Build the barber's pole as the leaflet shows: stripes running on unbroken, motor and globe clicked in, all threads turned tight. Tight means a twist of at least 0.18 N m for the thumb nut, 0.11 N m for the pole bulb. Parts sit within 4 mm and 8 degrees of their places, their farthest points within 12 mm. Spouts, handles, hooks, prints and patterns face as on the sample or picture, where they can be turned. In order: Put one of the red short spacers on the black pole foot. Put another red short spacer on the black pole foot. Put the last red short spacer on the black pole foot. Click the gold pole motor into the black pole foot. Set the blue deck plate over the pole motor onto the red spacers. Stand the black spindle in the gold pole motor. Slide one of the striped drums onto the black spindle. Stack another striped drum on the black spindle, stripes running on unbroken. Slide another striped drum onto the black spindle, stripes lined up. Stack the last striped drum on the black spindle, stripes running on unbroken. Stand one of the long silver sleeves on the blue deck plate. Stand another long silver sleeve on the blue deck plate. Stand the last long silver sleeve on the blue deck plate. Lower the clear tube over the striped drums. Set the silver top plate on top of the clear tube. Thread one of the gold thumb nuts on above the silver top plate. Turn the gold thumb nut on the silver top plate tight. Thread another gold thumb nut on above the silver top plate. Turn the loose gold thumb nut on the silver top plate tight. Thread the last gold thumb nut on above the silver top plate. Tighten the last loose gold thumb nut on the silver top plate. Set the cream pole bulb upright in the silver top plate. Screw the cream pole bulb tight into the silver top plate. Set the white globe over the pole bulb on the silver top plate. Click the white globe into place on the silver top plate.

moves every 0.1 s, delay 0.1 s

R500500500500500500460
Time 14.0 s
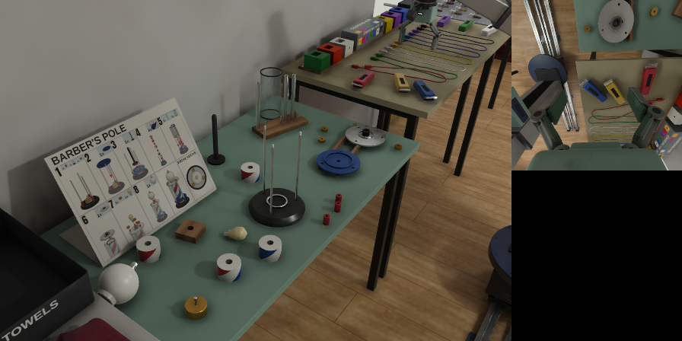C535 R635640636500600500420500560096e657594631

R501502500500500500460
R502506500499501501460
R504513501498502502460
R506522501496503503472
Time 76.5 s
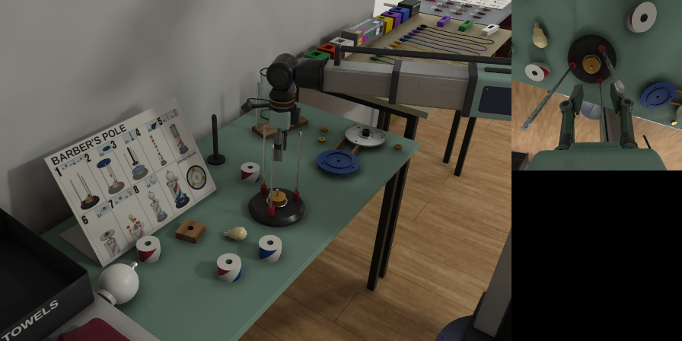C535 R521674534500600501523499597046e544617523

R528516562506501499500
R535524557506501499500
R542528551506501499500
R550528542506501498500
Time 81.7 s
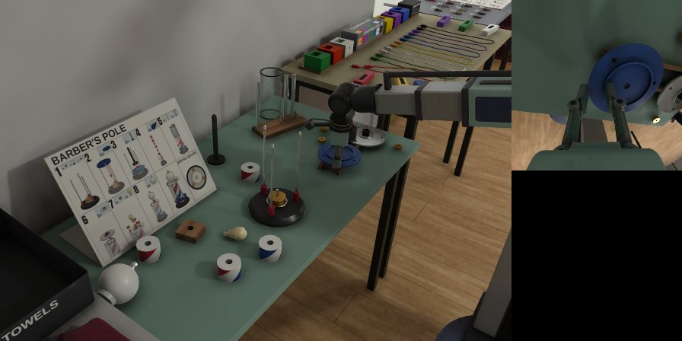C535 R568704570504599517524483596029e585642546

R500428499501481500500
R499428498501480500500
R497428497500480500500
R492430491500479499500
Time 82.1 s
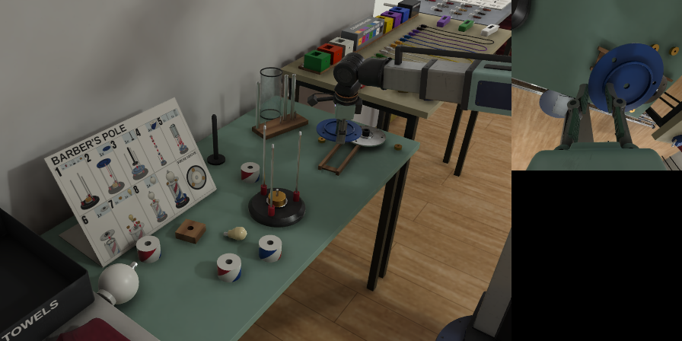C535 R568682569501598518505482598029e588623545

R486434482500479499500
R478442470500479500500
R471454458500479500500
R464467450500479500500
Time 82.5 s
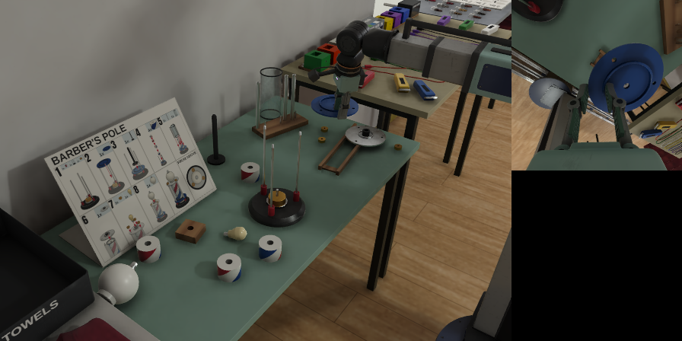C535 R564660565497598517482482597029e586605541

R460479444500479500500
R458486441500479500500
R458490440500480500500
R458492440499480500500
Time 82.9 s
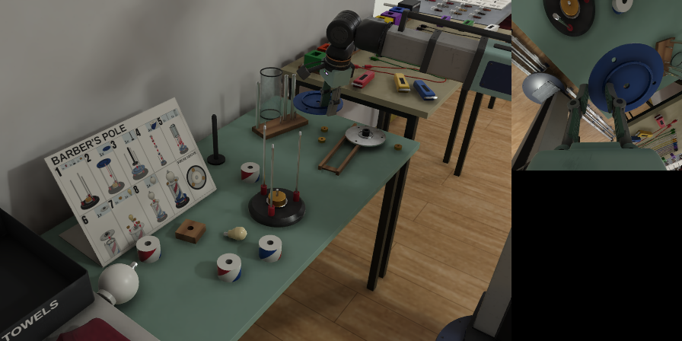C535 R552651548494598517460482590029e578597528

R458494441499480500500
R460497443499482500500
R463501448500487501500
R470505458500492501500
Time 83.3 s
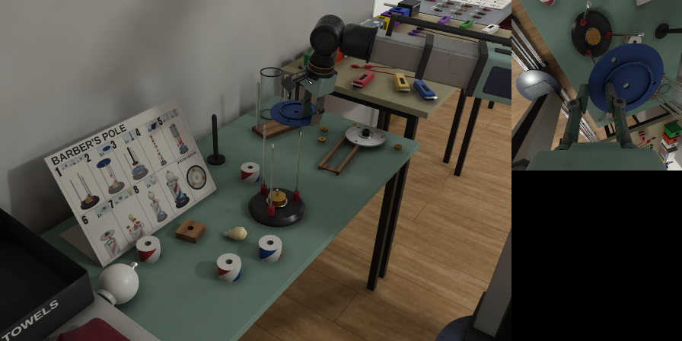C535 R538648529490599514441483579029e567595513

R480509472
R489509484
hold
hold
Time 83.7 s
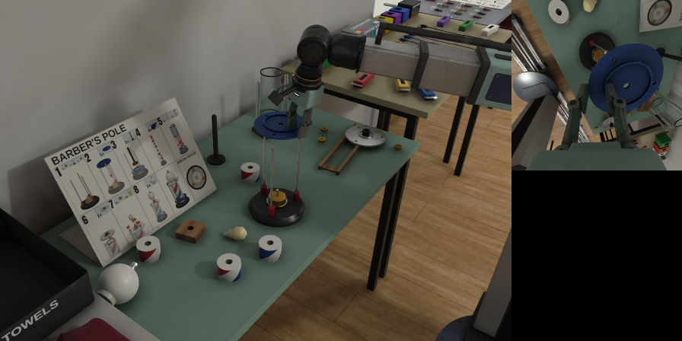C535 R529651518489598514436482575029e560597505

hold
R500501500
hold
hold
hold
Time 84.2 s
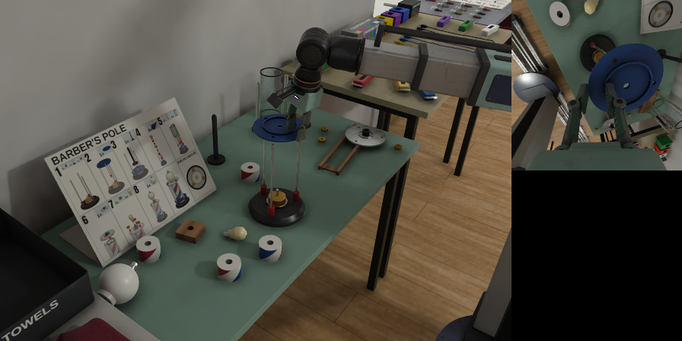C535 R529652517489598513436482575029e560598504

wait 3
R500502500500499500500
R500505500500498500500
R500508500500497500500
R500509501
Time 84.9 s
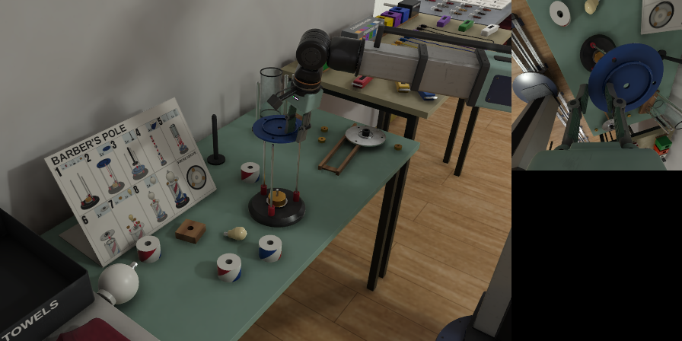C535 R529652517489598513435483574029e560598504

R500508500
R500507500500499500500
R500506500
R500506500
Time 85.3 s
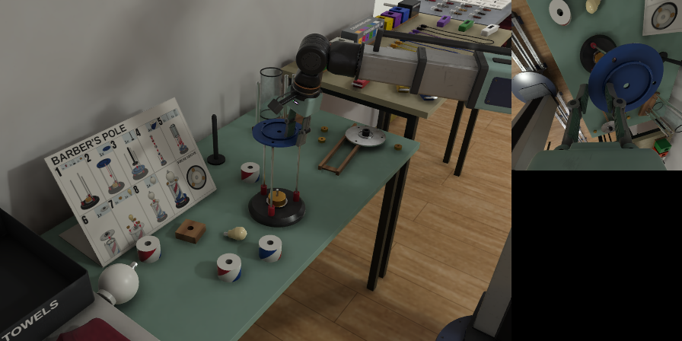C535 R529655518488598513434483573029e560601504

R500506500
R500506500
R500505500
R500504500
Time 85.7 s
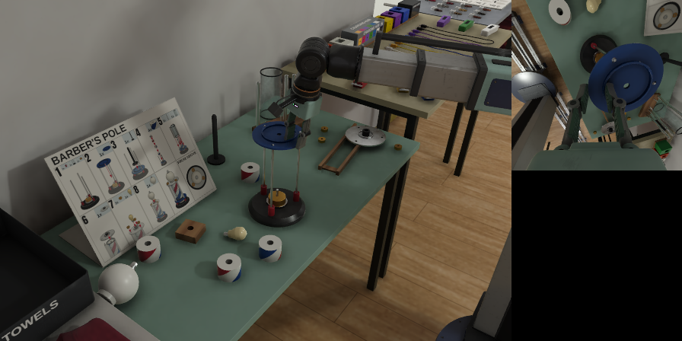C535 R529657518489598513433483573029e560602504

R500504500
R500504500
hold
hold
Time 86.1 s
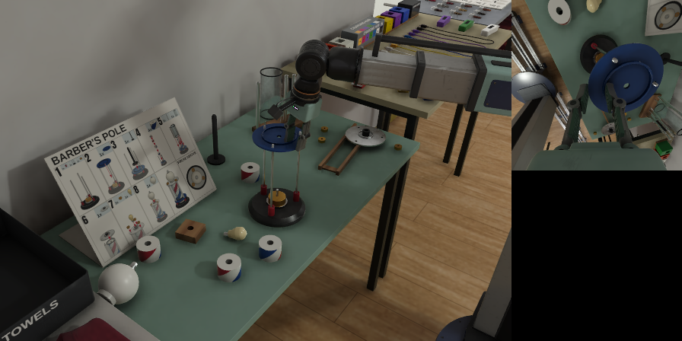C535 R529659518489599513433483573029e560604504

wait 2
R500504500
R500511500
R500522500
R500532500
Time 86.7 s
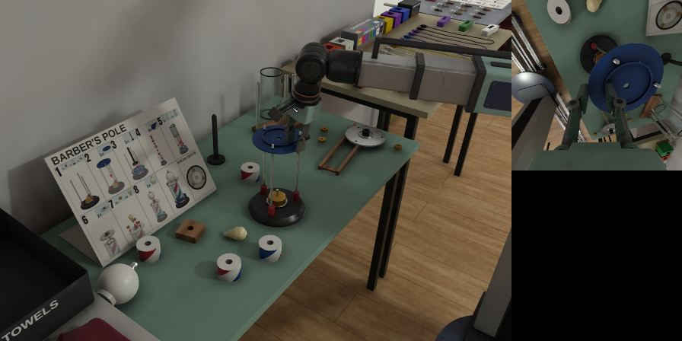C535 R529661518488598513433483573029e560605504

R501540500
R500544500
R501546500
R500546500
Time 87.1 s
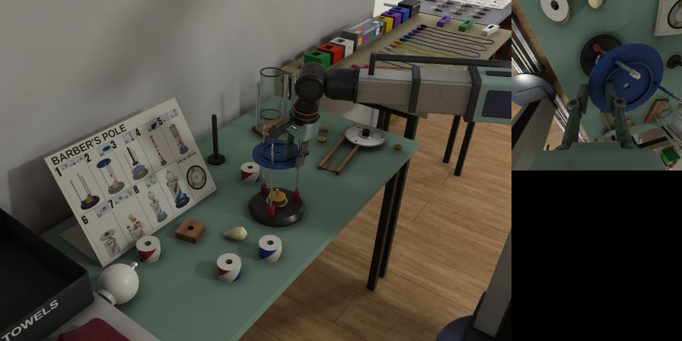C535 R529673518489598513433483573029e560615504

R500546500
R500545500
R500545500
R500544500
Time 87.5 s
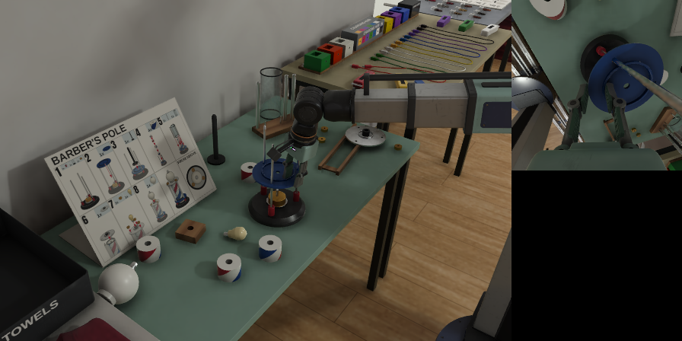C535 R529688518489598513433483573029e560628504

R500540500
R501534500
R501525500
R501517500
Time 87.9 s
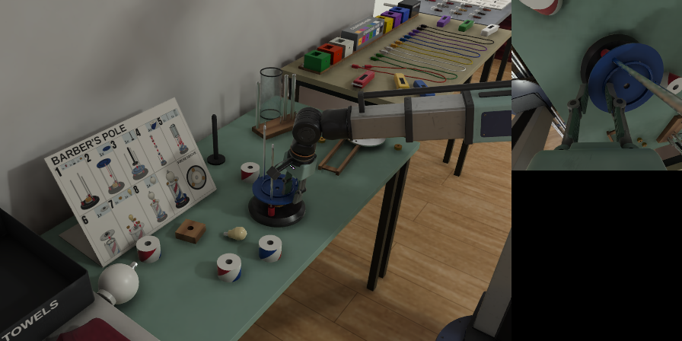C535 R529701518489599513434483573029e559639505

R500509500
hold
hold
hold
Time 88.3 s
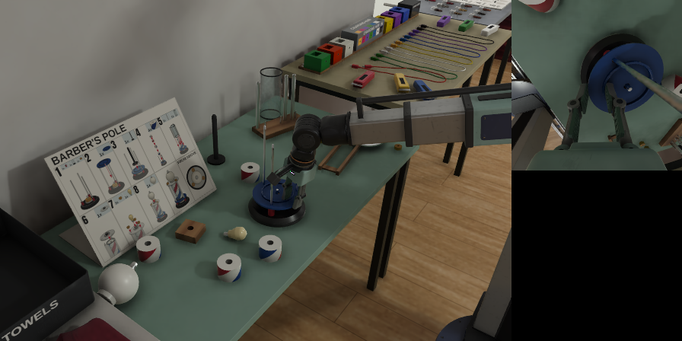C535 R529705518488598513434483573029e559643505

R500500500500500500515
hold
hold
hold
hold
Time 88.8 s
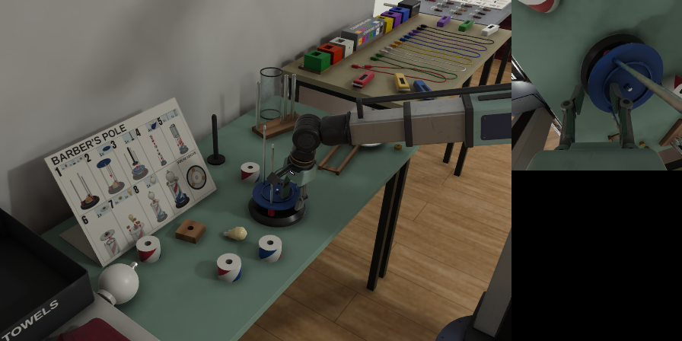C535 R529705518488598513434483573044e559643505

hold
R500499500
R500494500
R500487500
R500474500
R500461500
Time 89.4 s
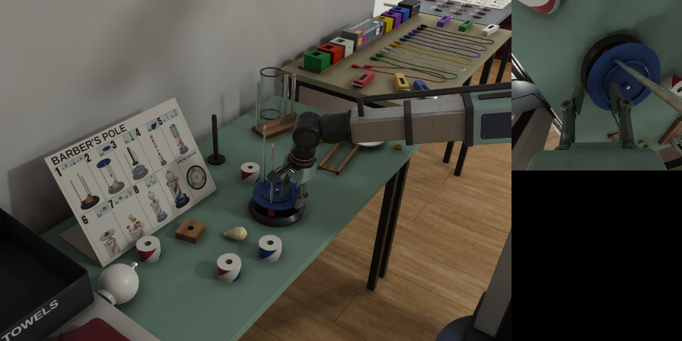C535 R529702518488598513434483573044e559642505

R500446500
R500435500
R500428500
R500426500
